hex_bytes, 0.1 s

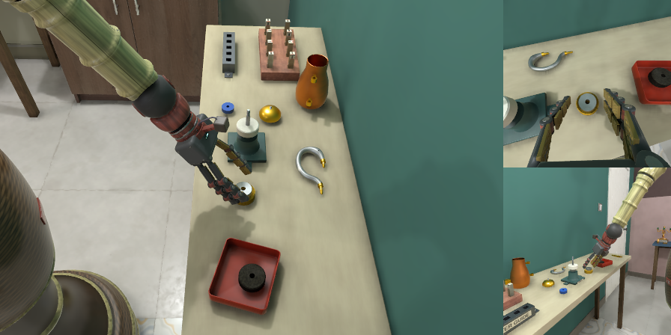R 6 745 561, 61 79 -12, -20 0 -98, 71. Camera 799, 3 78 63, 100 -4 0

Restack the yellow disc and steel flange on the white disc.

7CE7FD83480080080076B
